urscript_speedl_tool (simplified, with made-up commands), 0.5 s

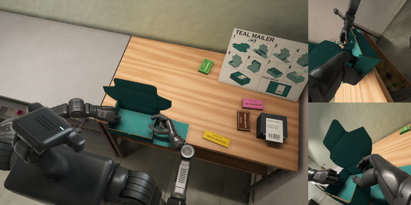R -49 1116 498, -94 17 29, 26 -18 95, 26, tips 24 29 123, 23 71 125, 8 69 124, -9 41 65, -21 39 58. L -249 1152 545, 18 90 38, -95 7 29, 5, tips 13 -37 122, 23 -57 124, 6 -57 123, -10 -44 56, -22 -41 51. Base. Camera 1969, -3 88 48, 100 4 0

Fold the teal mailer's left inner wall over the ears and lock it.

right: speedl(in_tool([0.000, 0.000, -0.001, 0.00, 0.00, 0.00]), a=5)
right: rq_move(166)
right: set_thumb([0.000, 0.000, 0.000])
right: set_index([0.000, 0.000, 0.000])
right: set_middle([0.000, 0.000, 0.000])
right: set_ring([0.000, 0.000, 0.000])
right: set_little([0.000, 0.000, 0.000])
left: speedl(in_tool([0.000, 0.000, 0.003, 0.00, 0.00, 0.00]), a=5)
left: rq_move(242)
left: set_thumb([-0.007, 0.011, 0.002])
left: set_index([0.000, 0.000, 0.000])
left: set_middle([0.000, -0.005, 0.002])
left: set_ring([0.000, 0.000, 0.000])
left: set_little([0.000, 0.000, 0.000])
set_base([0.000, 0.000, 0.000])
